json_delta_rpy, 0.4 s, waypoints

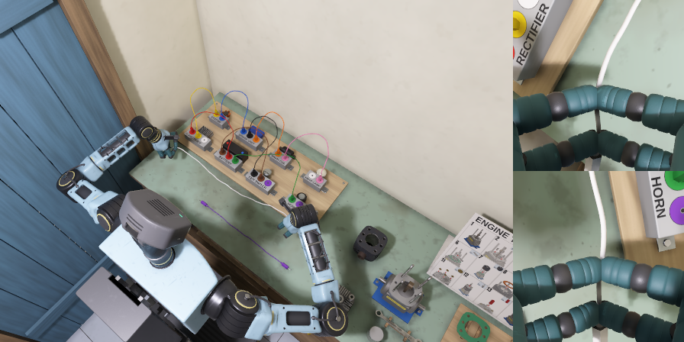R 464 -141 102, 17 28 -95, 97 -22 11, 0, tips 19 -3 109, 19 7 109, -19 5 110, -19 -5 110. L 446 443 103, 36 -11 -93, -83 -50 -26, 0, tips 19 4 109, 19 -6 109, -19 -5 110, -19 5 110. Base. Camera -46 -428 1408, 40 34 -85, 61 -79 -3

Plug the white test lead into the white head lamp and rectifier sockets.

{"right": {"position": {"x": 78.6, "y": 20.8, "z": 43.4}, "rotation": {"roll": 18.9, "pitch": -6.6, "yaw": -9.6}, "thumb": {"thumb_x": 0.0, "thumb_y": 17.3, "thumb_z": -19.5}, "index": {"index_x": 0.0, "index_y": -24.7, "index_z": -30.6}, "middle": {"middle_x": 0.0, "middle_y": -25.5, "middle_z": -34.6}, "ring": {"ring_x": 0.0, "ring_y": 25.1, "ring_z": -34.0}}, "left": {"position": {"x": 42.0, "y": -14.5, "z": 43.6}, "rotation": {"roll": -15.4, "pitch": -15.4, "yaw": 25.2}, "thumb": {"thumb_x": 0.0, "thumb_y": -18.5, "thumb_z": -21.2}, "index": {"index_x": 0.0, "index_y": 24.4, "index_z": -32.1}, "middle": {"middle_x": 0.0, "middle_y": 26.2, "middle_z": -34.6}, "ring": {"ring_x": 0.0, "ring_y": -25.3, "ring_z": -33.9}}}
